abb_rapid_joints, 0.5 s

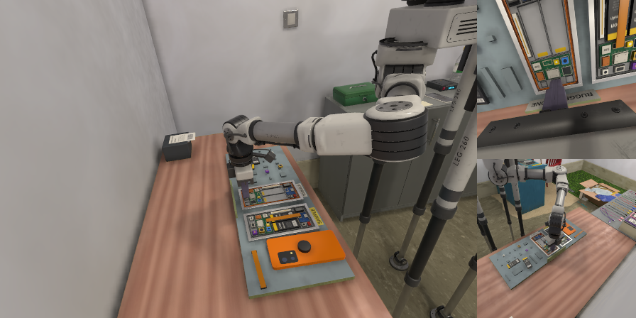R joints -59 94 101 110 90 79 129, 707 38 38, 0 0 -100, 0 100 0, 0. Torso joints 686. Base. Camera 750 642 544, -5 -85 -53, -99 12 -11
MoveAbsJ [-58.6,93.6,100.6,109.6,90.1,79.0,129.2], vmax, fine, tool0;
g_MoveTo 0.0;
Set_torso [685.7];
Set_base [0.0,0.0,0.0];

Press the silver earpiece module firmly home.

MoveAbsJ [-58.4,92.8,101.6,109.3,91.1,78.3,129.2], vmax, fine, tool0;
g_MoveTo 0.2;
Set_base [0.2,0.0,0.0];
